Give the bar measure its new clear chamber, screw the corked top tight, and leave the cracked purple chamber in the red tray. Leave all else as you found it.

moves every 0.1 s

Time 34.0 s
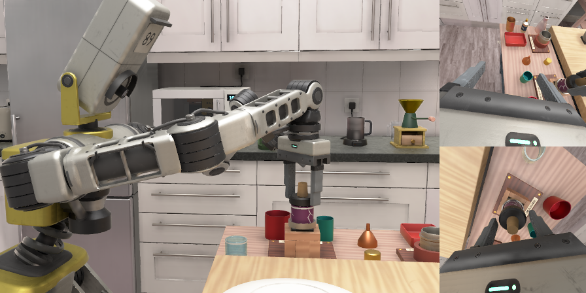C509 R544572516500600500446500584067e492535469 L558559566574561471463500407110e496570635

R500500500500504500500
R500500500500523500500
R500500500500544500500
R500500500500555500500
R500500500500557500500
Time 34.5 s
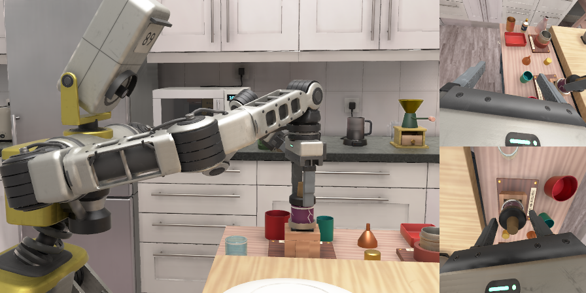C509 R544572516500600500485500599067e492535469 L558559566574561471463500407110e496570635

R500500500500557500500
R500500500500557500500
R500500500500558500500
R500500500500558500500
R500500500500557500500
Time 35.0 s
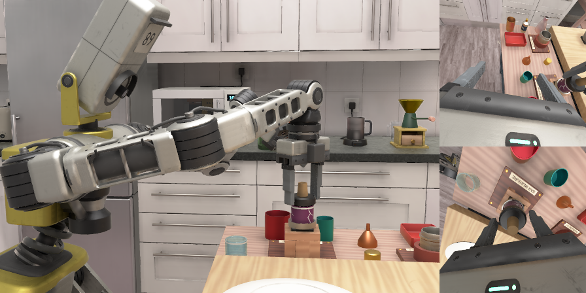C509 R544572516500600500585500553067e492534469 L558559566574561471463500407110e496570635

R500500500500557500500
R500500500500557499500
R500500500500557499500
R500500500500557500500
R500500500500557500500
